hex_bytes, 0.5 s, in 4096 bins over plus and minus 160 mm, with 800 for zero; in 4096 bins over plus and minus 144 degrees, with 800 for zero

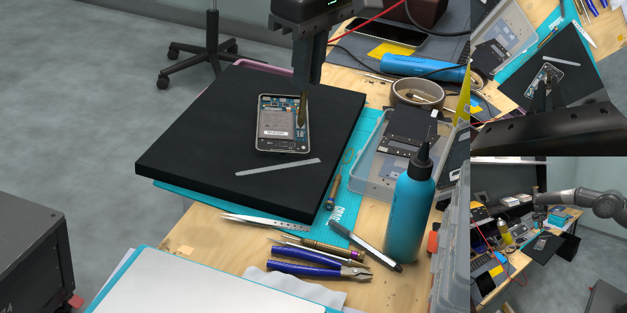R 105 391 746, 0 100 1, -70 1 -71, 13. Camera 532, 2 57 82, 100 -4 0

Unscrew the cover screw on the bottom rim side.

7F580D8087FF800B51EAE
